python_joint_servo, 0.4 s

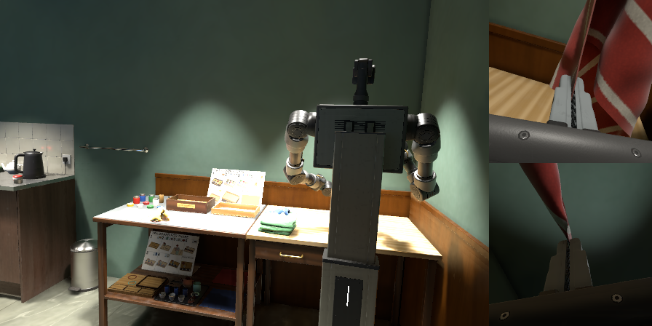R joints 35 13 -31 135 0 -84 -144, 579 -112 1352, 95 25 -19, -22 97 14, 2. L joints 42 11 -57 55 -29 32 28, 615 -61 1045, 24 -97 -4, -97 -24 0, 2. Torso joints 943. Base. Camera -1503 40 1423, 95 29 -12, 29 -96 3
right.servo_j([0.618, 0.227, -0.545, 2.352, 0.003, -1.468, -2.519])
right.gripper.move(0.002)
left.servo_j([0.741, 0.199, -0.992, 0.965, -0.502, 0.552, 0.483])
left.gripper.move(0.002)
torso.move(0.943)
base.move(0.000, 0.000, 0.000)

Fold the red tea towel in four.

right.servo_j([0.603, 0.210, -0.534, 2.348, 0.040, -1.467, -2.532])
right.gripper.move(0.003)
left.servo_j([0.742, 0.230, -0.998, 1.021, -0.502, 0.490, 0.467])
left.gripper.move(0.004)
